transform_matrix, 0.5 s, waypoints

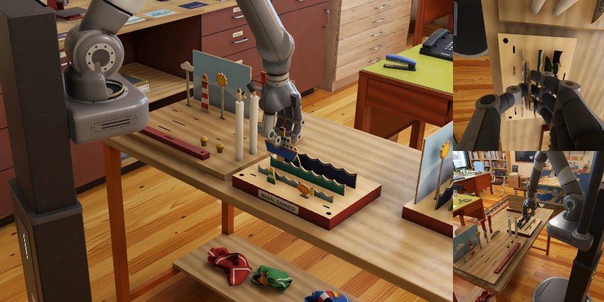R 532 -108 164, 14 4 -99, 95 27 14, 0, tips 0 -13 174, 30 8 177, 0 9 177, -30 9 177. Base. Camera -412 -1423 917, 45 77 -44, 86 -50 0
matrix: -0.271 0.953 0.136 0.532 0.963 0.267 0.042 -0.108 0.003 0.142 -0.990 0.164; gripper: 0.000; thumb: 0.000 -0.013 0.174; index: 0.030 0.008 0.177; middle: 0.000 0.009 0.177; ring: -0.030 0.009 0.177
base: 0.000 0.000 0.000

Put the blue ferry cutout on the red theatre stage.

matrix: -0.270 0.952 0.145 0.571 0.963 0.267 0.038 -0.158 -0.003 0.149 -0.989 0.122; thumb: 0.000 0.015 0.158; index: 0.030 -0.006 0.170; middle: 0.000 -0.005 0.170; ring: -0.030 -0.006 0.171
base: 0.001 0.000 -0.001
